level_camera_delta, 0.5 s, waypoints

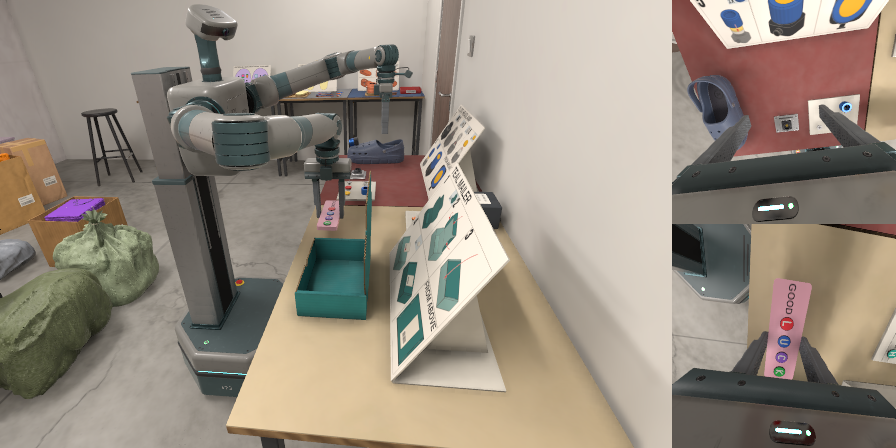R -34 481 990, 0 100 0, 99 0 -13, 57. L 182 338 1471, 0 100 0, -10 0 -99, 128. Base. Camera 1367, -2 46 89, 100 4 0

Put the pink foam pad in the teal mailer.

R486463281500500500492 L500500499500500500500 B500500500
